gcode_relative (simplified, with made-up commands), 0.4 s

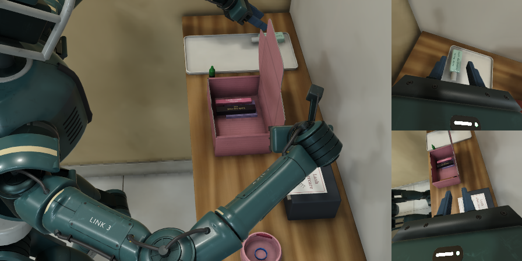R 561 -171 222, 10 71 -70, 99 -14 0, 24. L 682 387 80, 77 -6 -63, -6 -100 2, 49. Base. Camera 239 -797 1007, 13 65 -75, 98 -20 0

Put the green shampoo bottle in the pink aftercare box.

T2 G91 G1 X16.0 Y-4.0 Z-37.5 A-0.1 B-0.3 C-0.1 S44.5
